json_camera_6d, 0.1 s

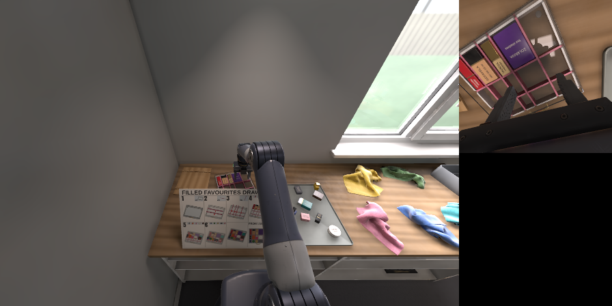R 78 153 957, -1 76 64, 100 -2 4, 70. Base. Camera 825, 0 -77 -64
{"arm": {"position": [0.078, 0.153, 0.957], "rotation": [-0.047, -0.644, 0.764, 0.999, -0.023, 0.042], "gripper": 0.070}, "base": [0.000, 0.000, 0.000]}

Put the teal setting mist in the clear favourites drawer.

{"arm": {"position": [0.133, 0.166, 0.941], "rotation": [0.048, -0.643, 0.764, 0.999, 0.038, -0.032], "gripper": 0.093}, "base": [0.000, 0.000, 0.000]}
